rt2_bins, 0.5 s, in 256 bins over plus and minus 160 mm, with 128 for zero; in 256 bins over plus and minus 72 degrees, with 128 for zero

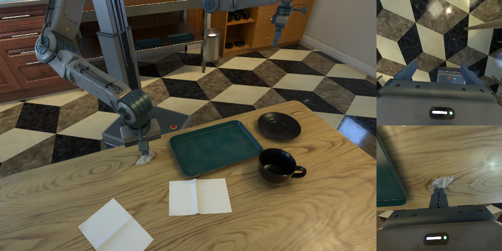R 443 -594 776, -10 10 -99, -71 -71 0, 2. L 724 239 895, 0 0 -100, 0 -100 0, 110. Camera 789 -983 1330, -32 68 -67, 91 41 -2

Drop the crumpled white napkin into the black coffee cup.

0 158 140 174 122 122 128 254 128 128 128 128 128 128 0
